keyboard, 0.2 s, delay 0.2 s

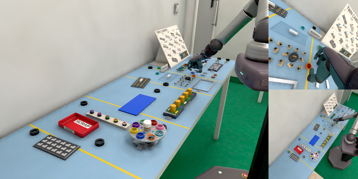R 406 486 1386, -2 100 2, -70 -3 72, 21, tips 17 21 107, 16 72 108, 6 43 74, -10 41 66, -21 39 60. Base. Camera 517, 0 41 91, 100 0 0

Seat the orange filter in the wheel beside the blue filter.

> f10 s1
